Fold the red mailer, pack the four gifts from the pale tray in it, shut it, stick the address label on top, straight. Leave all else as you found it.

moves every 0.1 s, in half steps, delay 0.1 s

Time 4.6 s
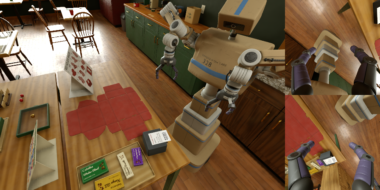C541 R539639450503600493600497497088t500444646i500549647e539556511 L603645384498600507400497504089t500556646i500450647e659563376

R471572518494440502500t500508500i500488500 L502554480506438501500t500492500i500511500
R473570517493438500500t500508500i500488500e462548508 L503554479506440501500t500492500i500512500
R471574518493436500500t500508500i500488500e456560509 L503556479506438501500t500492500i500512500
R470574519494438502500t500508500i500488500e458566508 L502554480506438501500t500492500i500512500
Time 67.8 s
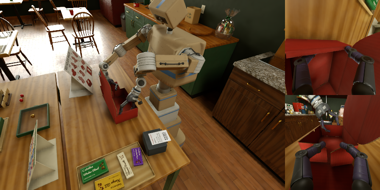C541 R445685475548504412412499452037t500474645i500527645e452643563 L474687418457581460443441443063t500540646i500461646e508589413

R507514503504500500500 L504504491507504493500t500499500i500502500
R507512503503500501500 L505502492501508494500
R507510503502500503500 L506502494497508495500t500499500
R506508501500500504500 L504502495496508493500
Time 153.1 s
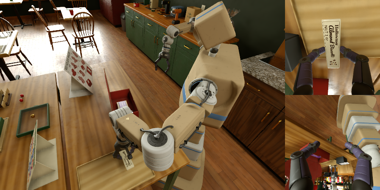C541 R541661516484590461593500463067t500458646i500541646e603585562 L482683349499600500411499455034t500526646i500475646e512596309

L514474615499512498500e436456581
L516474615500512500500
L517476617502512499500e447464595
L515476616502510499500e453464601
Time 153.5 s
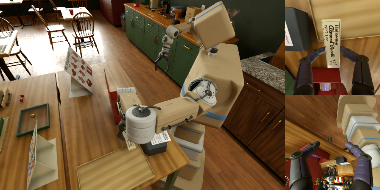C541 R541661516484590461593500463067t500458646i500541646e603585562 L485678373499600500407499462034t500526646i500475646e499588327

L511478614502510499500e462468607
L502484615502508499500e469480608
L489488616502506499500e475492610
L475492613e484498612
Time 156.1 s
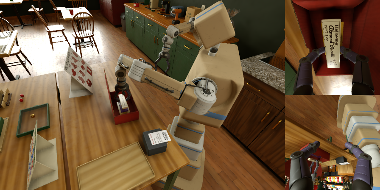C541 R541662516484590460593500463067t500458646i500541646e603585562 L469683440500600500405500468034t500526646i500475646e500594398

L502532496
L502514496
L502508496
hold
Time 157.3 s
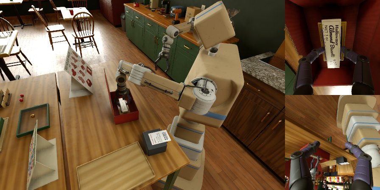C541 R541662516484590460593500463067t500458646i500541646e603585562 L469688440499600500405499468041t500530646i500472647e500598399

Lt500503500i500496500
L502498496500500500500
L504472495
L504424495501502502500
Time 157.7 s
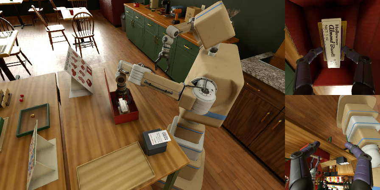C541 R541662516484590460593500463067t500458646i500541646e603585562 L469688441500600500405500469051t500534646i500467647e500597398

L510388501508512502500
L520374509517526504500e493410448
L530382514525540506500
L536382520530550507500
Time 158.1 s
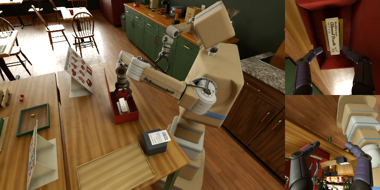C541 R541662516484590460593500463067t500458646i500541646e603585562 L471666443497600509402499481051t500534646i500467647e498579387

L538386523533556507500
L538384526536558508500
L536388527536556508500
L531404523532548506500
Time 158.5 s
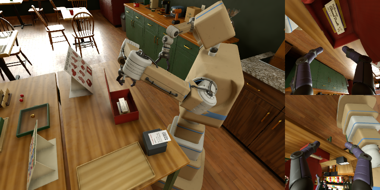C541 R541662516484590460593500463067t500458646i500541646e603585562 L478642449499594533402492519051t500534646i500467647e498569372

L523434514521534503500
L512466504510516501500
hold
hold
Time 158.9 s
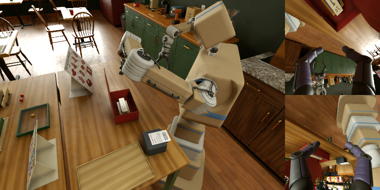C541 R541662516484590460593500463067t500458646i500541646e603585562 L482631452504590544408486537051t500534646i500467647e498567368

hold
B500499502
B502494510
B504487523
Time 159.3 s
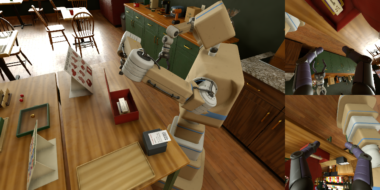C541 R540661516484590460593500464067t500458646i500541646e602585563 L482631451504590544408486536051t500534646i500467647e499567368

B506480536
B509473548
B511467558
B513463567
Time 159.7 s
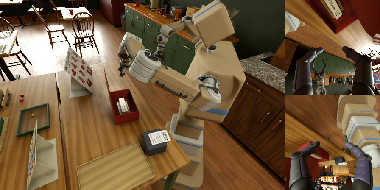C541 R529661519490590459597500476067t500458646i500541646e584585574 L480631448498590544404487523051t500534646i500467647e508567367

B514459574
B515457578
B516455581
B516456580
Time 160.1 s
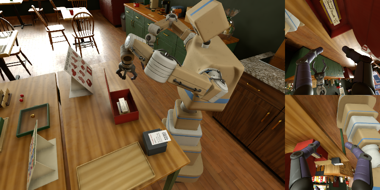C541 R510662522499590457600500498067t500458646i500541646e551585586 L477631441488590543401486502051t500534646i500467647e522567368

B516457578
B515458575
B513462568
B511467559
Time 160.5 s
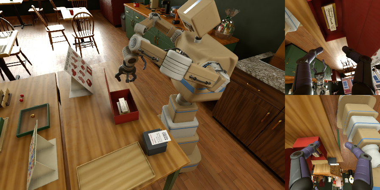C541 R490662520508590458598500519067t500458646i500541646e518585591 L476631434480590539403487480051t500534646i500467647e536567372

B510472550
B507478538
B505485526
B502492514
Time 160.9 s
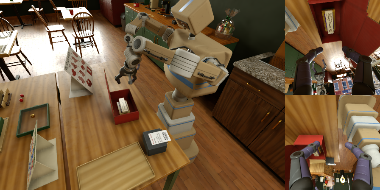C541 R480662517513590459595500531067t500458646i500541646e499585591 L476631430475590537406487469051t500534646i500467647e543567375

hold
hold
hold
hold
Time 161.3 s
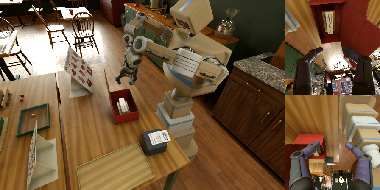C541 R480661516513590459595500531067t500458646i500541646e498585591 L477631429475590536406486468051t500534646i500467647e543567376

hold
hold
hold
R489508457t500502500i500498500 L480482491506502506500t500498500i500502500
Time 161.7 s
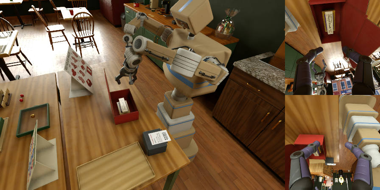C541 R480662516513590459595500531067t500458646i500541646e498585591 L477631429475590536406487469051t500534646i500467647e543567376

R475520416t500512500i500488500 L456466483513504513500t500495500i500505500
R470526393t500512500 L443458474517504515500t500495500
R470526396t500512500i500488500 L443460474515502516500t500495500i500505500
R471526398t500512500i500488500 L447458479515502516500t500495500i500505500
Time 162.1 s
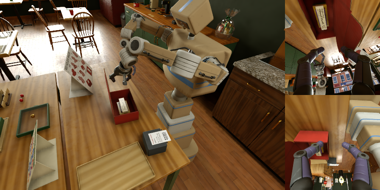C541 R474667497514591460595499531044t500470646i500530646e487585574 L465624425468583546407481469041t500529646i500472647e543568375

R473526401t500511500i500488500 L449458483514504515500t500495500i500505500
R475522409t500504499i500494499 L453462482514504515500t500495500i500505500
R479518423501500502500t500514495i500479493 L460468485510502512500t500495500i500505500
R490510454t500504499i500494499 L479482490507500507500t500495500i500505500
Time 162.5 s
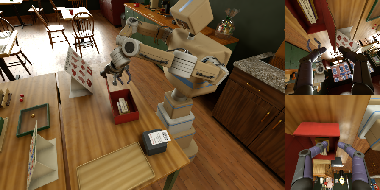C541 R468672479514591460595499532019t500482645i500517645e481589555 L455616422462575554408475470029t500522646i500477647e540569378

Rt500512496i500483494 Lt500495500i500505500
Rt500495503i500507504 L504496502t500495500i500505500
R504496502498500501500i500508503 Lt500495500i500505500
Lt500495500i500505500
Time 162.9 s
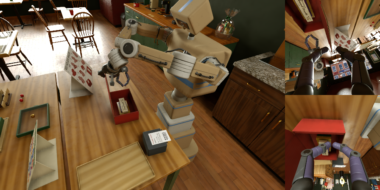C541 R468672477513591460595500532012t500484645i500513645e480589553 L454615422461574555408474469016t500516646i500483647e540570378

Lt500495500i500505500
Rt500499500 Lt500495500i500505500
R500496500 L504498502t500495500i500505500
Re500494493 Lt500495500i500505500
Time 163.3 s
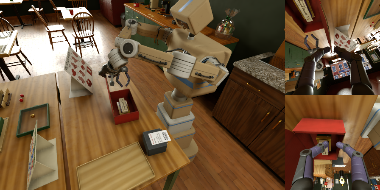C541 R467672477514591460595500532019t500482646i500518646e480589553 L454615422461574555408474469004t500510646i500489647e540570378

Lt500495500i500505500
Li500505500
R503496501 Lt500496498i500506497
Lt500486493i500521489
R504508502 L504508502t500492497i500511495
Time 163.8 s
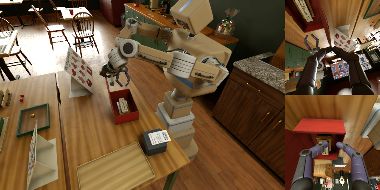C541 R467672477514591460595500532020t500482646i500518646e481588553 L453615422461574555408474469000t500505646i500494646e540570378

R502528503 L502524503498500501500t500496499i500505498
R500538504 L502532503t500497499
R502532503 L503528501t500497498i500505498
R503520501 L507520500t500497498i500505498
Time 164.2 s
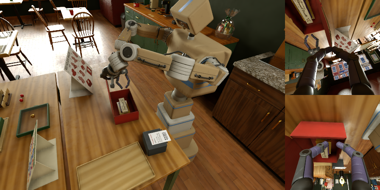C541 R467679478514591460595499532020t500482646i500518646e480592552 L453621422461574554408474470000t500506646i500493647e539573377

R503510501 L511514502
R503506501 L521512508499500503500t500497499
L538510511498500508500
L550510516495500515500t500498499i500504498
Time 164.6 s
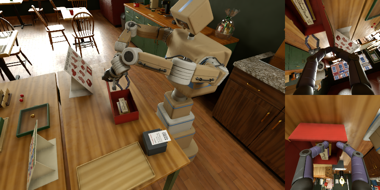C541 R467680477513591460595500532019t500482646i500518646e480593552 L457624424459573554409471470000t500506646i500493647e542575371

L556516517492500521500t500487493i500520489
Rt500499501 L553520516491500527500t500476484i500534476
Ri500501501 L546524513491502534500t500471479i500540467
L540528510491504541500t500475482i500536471e538536452
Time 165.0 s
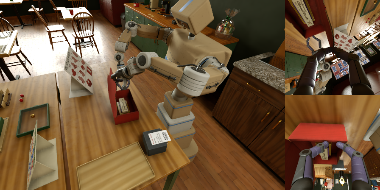C541 R467680477513591460595501532019t500482646i500518646e480593552 L467626427444566550417451472000t500504644i500494645e551579359

L532532506493506545500t500482488i500529480e536546456
L528542506495510548500t500488492i500520487e533566458
L527552504498516549500t500494496i500511494
Rt500498501 L523562502497518547500
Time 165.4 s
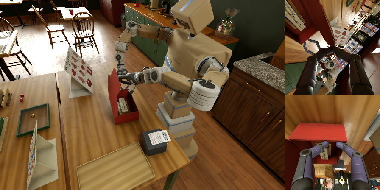C541 R467680477513591460595501532019t500482646i500517646e480593552 L472630429428545553438425479000t500508644i500496644e559590350

L514568500497520547500t500480487i500524482
L506564498496522553500t500473480i500533471
L497568495493524559500t500476483i500529475
L489570490489522564500t500483489i500522484
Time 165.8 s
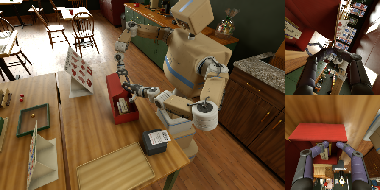C541 R467680477513591460595500532019t500482646i500518647e480593552 L473643429425520564466406490000t500506642i500496642e564612347

L484570489484516565500t500516503i500489505
L475568487481510564500e474580540
Rt500497500 L468564487480508562500t500515502
L474548493483506548500t500509500i500495502
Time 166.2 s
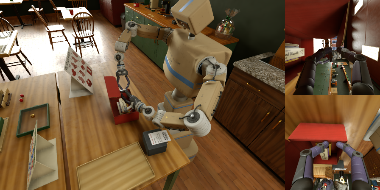C541 R467680477513591460595500532019t500482646i500518647e480593552 L468656426429495570509401503020t500524646i500488647e560628354

Ri500502501 L489524498492502524500t500506500i500500501
L498508501t500505500i500497500
L501502502498500501500t500489497i500515492
Rt500498501 L501500502t500473491i500532480
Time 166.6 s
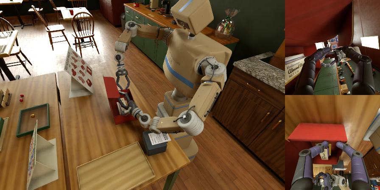C541 R467680477513591460595500532020t500481646i500517646e480593552 L467659426431490571520402507027t500532646i500488646e558632358

Lt500464484i500540470
Lt500473487i500526480
Lt500483492i500514491
Ri500503501 Lt500490496i500507496
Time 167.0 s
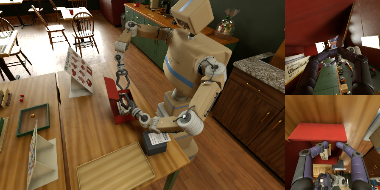C541 R467680477513591460595500532020t500481646i500517646e480593552 L467659426431491572520402507000t500517642i500507636e558632358

Lt500496499i500500501
Lt500503501i500492505
Lt500509502i500484508
Rt500498502 Lt500509503i500484508
Lt500495499i500503499
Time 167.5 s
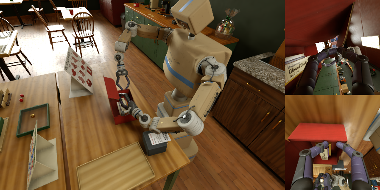C541 R467680477513591460595500532020t500481646i500518646e480593552 L467659426431491572520402507012t500525644i500497642e558632358

Lt500477492i500525484
Ri500503501 Lt500468485i500535473
Rt500497501 Lt500476488i500524481
Lt500483491i500516488
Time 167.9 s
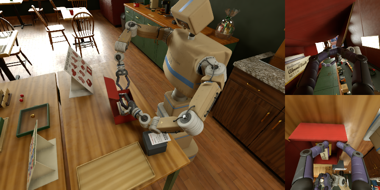C541 R467680477513591460595501532020t500482646i500518647e480593552 L467659426431491572520402507000t500517642i500507637e558632358

Ri500502501 Lt500489495i500509494
Lt500496498i500501499
Rt500496501 Lt500503501i500493504
Lt500509503i500485507
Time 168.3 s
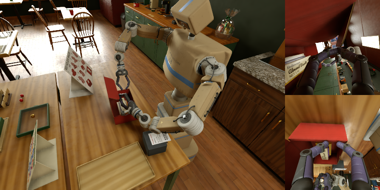C541 R467680477513591460595500532020t500482646i500518647e480593552 L467659426431491572520402507000t500518642i500505637e558632358

Lt500510503i500484508
Lt500494498i500504498
Lt500476490i500526483
Lt500469486i500534474
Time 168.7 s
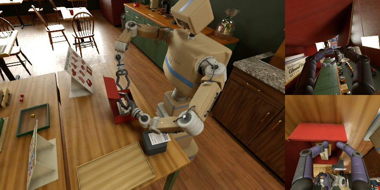C541 R467680477513591460595500532020t500482646i500518647e480593552 L467659426431491572520402507000t500519643i500504638e558632358

Lt500478489i500523482
Lt500486494i500513491
Lt500493497i500506497
Lt500499500i500498502
Rt500496501 Lt500506502i500489505
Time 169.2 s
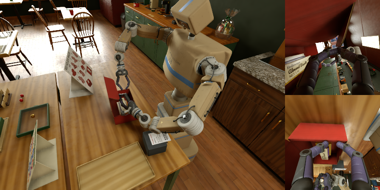C541 R467680477513591460595500532020t500482646i500518647e480593552 L467659426431491572520402507000t500517642i500506637e558632358

Lt500510503i500483508
Rt500496500 Lt500503501i500493504
Lt500485495i500515491
Lt500471487i500533475
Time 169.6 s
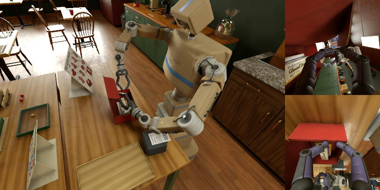C541 R467680477513591460595500532021t500480646i500518647e480593552 L467659426431491572520402507015t500526645i500495643e558632358

Lt500473487i500529477
Ri500501500 Lt500483491i500517488
Rt500504499i500494498 Lt500490495i500509494
Rt500508498i500488496 Lt500496498i500502499
